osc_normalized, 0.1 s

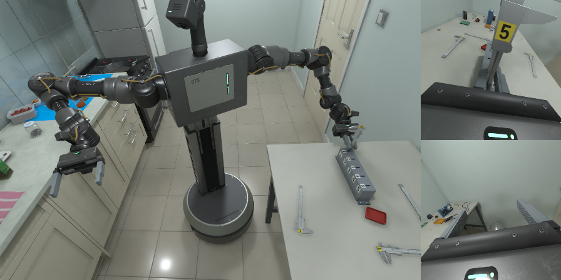R 415 -531 434, 99 -13 -7, -13 -99 -1, 110. L 464 549 117, 87 -42 -26, -44 -90 1, 15. Base. Camera 915 -283 908, -70 22 -68, 39 92 -10

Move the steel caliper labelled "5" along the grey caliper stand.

[0.000, 0.000, 0.000, 0.000, 0.000, 0.000, -1.00, 0.000, 0.001, 0.049, 0.000, 0.000, 0.000, 1.00, 0.000, 0.000, 0.000]
